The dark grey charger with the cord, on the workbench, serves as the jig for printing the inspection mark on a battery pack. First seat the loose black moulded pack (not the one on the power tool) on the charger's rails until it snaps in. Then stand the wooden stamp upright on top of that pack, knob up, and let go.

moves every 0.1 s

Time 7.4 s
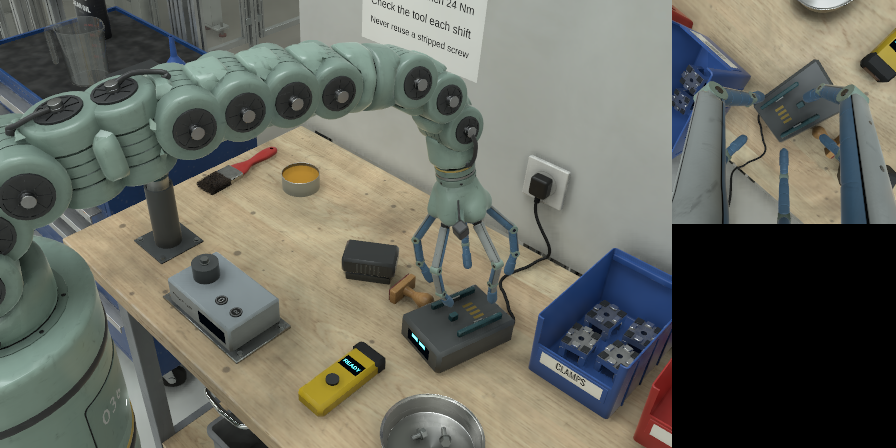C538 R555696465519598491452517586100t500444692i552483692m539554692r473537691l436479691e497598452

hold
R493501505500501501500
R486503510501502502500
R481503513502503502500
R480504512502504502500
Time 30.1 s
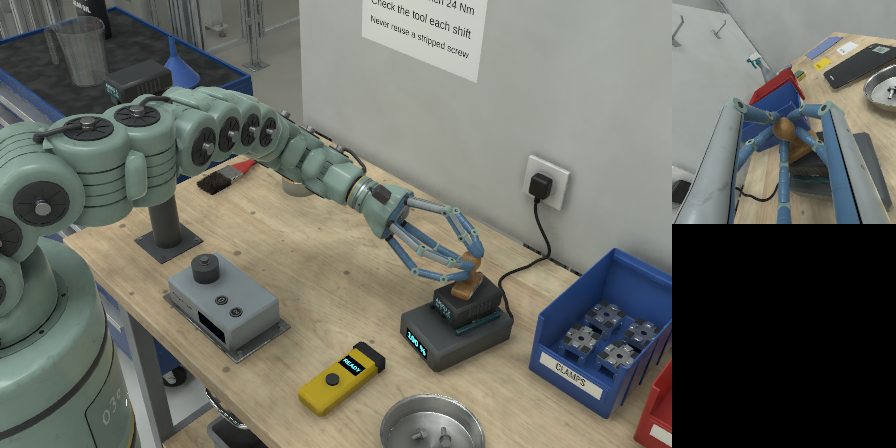C538 R555684464580523445481597513030t500481690i517494690m513518690r487518690l482494690e467630480

Rt500514495i482510492m482480489r518479489l518510492
R500502500500500501500i482510492m482480489r518479489l517510492
Ri482510492m482480489r518479489l517510493
Ri482510492m482479489r518479489l517510493
Rt500511496i486507494m486484492r514484492l513508495
R500501500t500504499i495503499m495494498r505494498l505503499
Rt500499500i501500500m500501500r500501500l499500500
Rt500499500i501500500m501501500r499501500
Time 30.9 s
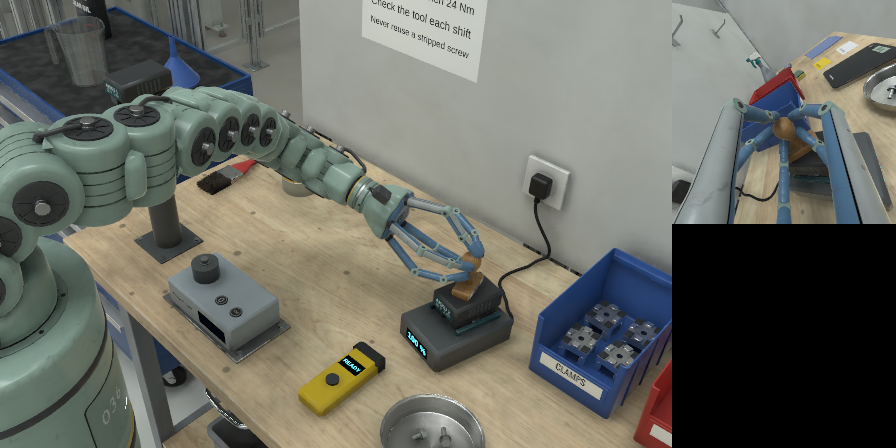C538 R555684464580523445481597514032t500480690i519494691m514519691r486519691l481494690e467630480

R501501500t500499500i501500500m501501500r499501500l499500500
Rt500498500i502499500m501501500r499501500l498499500
Rt500494500i507498500m503504500r497504500l494498500
R499500501t500490500i511497500m505507500r495507500l490497501
R498499501r496505500
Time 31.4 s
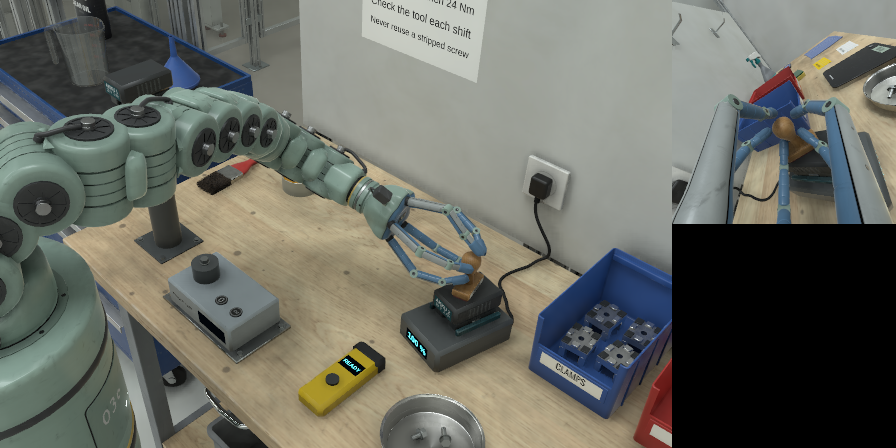C538 R555685464580524445481597513046t500472691i526491691m517524691r483524691l474492690e467630480

R496498503t500496501i505498501l495498501
R493497505
R488497508
R484495511t500499500l499500500
R482489512
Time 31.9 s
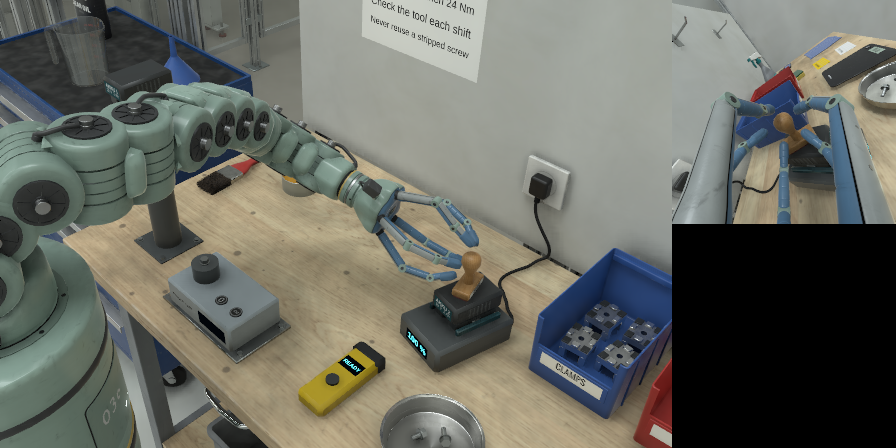C538 R550683467580524445481597513053t500467691i531490691m520527691r481526691l469490691e463629482

R482482512501500502500
R485472510502500504500
R489463508503501505500
R494456505505501507500
R497454503506501508500
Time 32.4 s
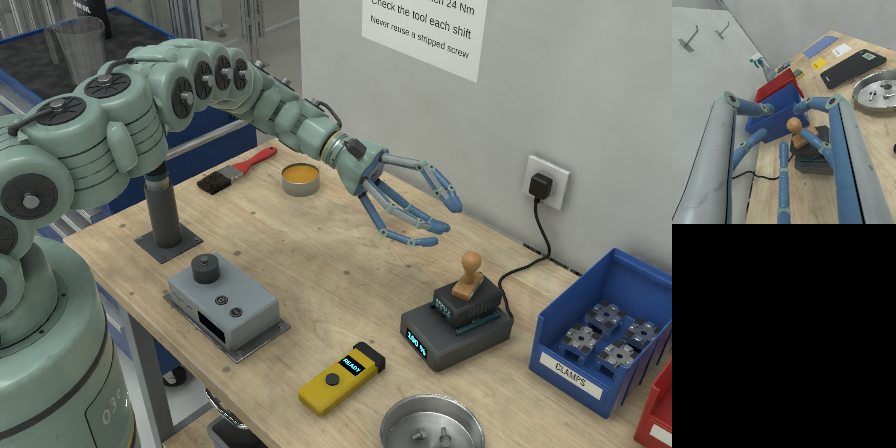C538 R543668472578532447474595518054t500467691i531490691m520527691r481526691l469490691e456609485

R498456501505501507500
R498462501504501506500
R499473502503500505500
R500483500
R500492499500501501500
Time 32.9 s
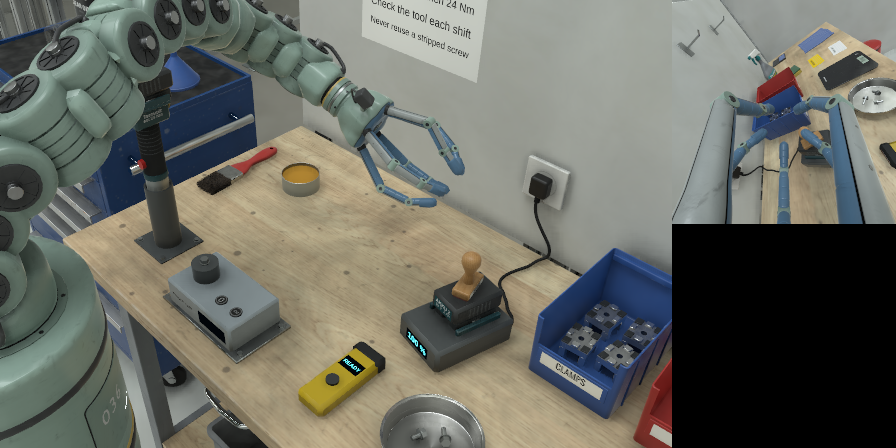C538 R542652473575543449465590524054t500467691i531490691m520527691r481526691l469490691e453588483

hold
R501500500500500500500
R501500500
hold
hold
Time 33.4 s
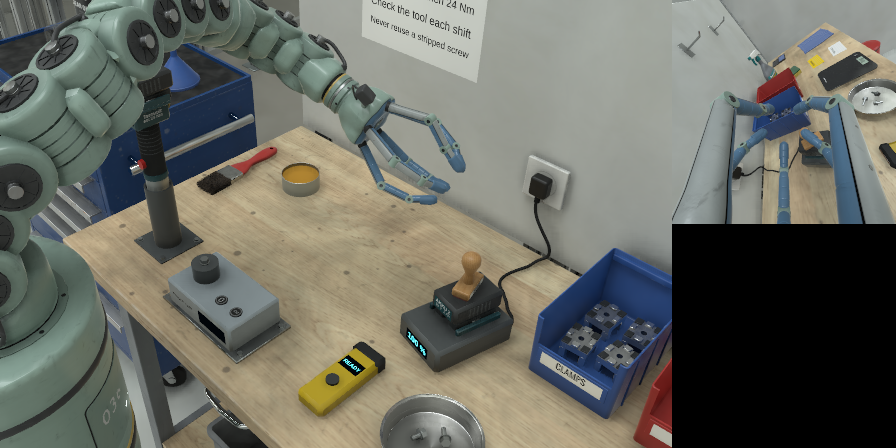C538 R543651473574543449465590524054t500467691i531490691m520527691r481526691l469490691e453588483

hold
hold
hold
hold
hold
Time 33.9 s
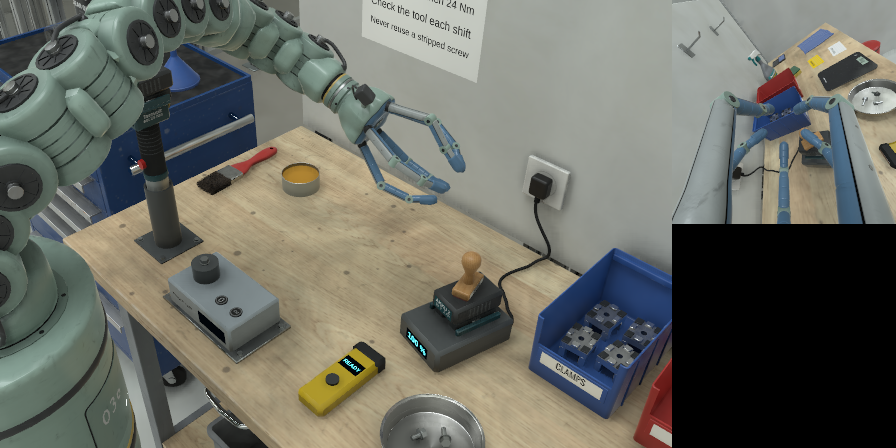C538 R543651473574543449465590524054t500467691i531490691m520527691r481526691l469490691e453588483

done
